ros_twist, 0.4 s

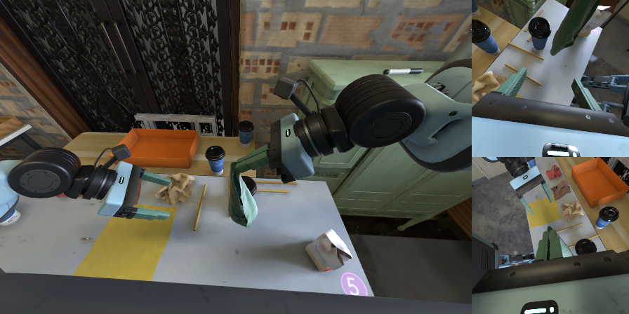R 373 0 396, 10 77 -64, 99 -13 0, 2. L 365 201 267, 21 -66 -72, -95 -32 1, 90. Base. Head 3 45. Camera 161 4 629, 71 4 -71, 5 -100 0

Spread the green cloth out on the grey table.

right_twist: {linear: {x: 0.000, y: 0.000, z: 0.000}, angular: {x: 0.00, y: 0.00, z: 0.00}}
right_gripper: {position: 0.005}
left_twist: {linear: {x: 0.001, y: 0.006, z: 0.000}, angular: {x: -0.02, y: -0.02, z: -0.01}}
left_gripper: {position: 0.090}
cmd_vel: {linear: {x: 0.000, y: 0.000}, angular: {z: 0.000}}
head: {pan: 0.00, tilt: 0.00}
